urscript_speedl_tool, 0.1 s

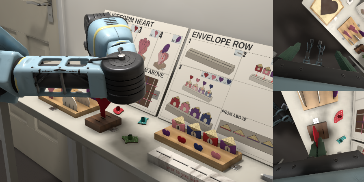R -109 496 1201, 1 100 -1, 73 0 68, 2. L -518 271 1397, 0 100 0, 95 0 -30, 110. Base. Camera 1400, 0 38 93, 100 1 0

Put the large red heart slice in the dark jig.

speedl(in_tool([0.000, 0.001, 0.018, 0.00, 0.00, 0.00]), a=5) # right
rq_move(255) # right
speedl(in_tool([0.000, 0.000, 0.000, 0.00, 0.00, 0.00]), a=5) # left
rq_move(0) # left
set_base([0.000, 0.000, 0.00])
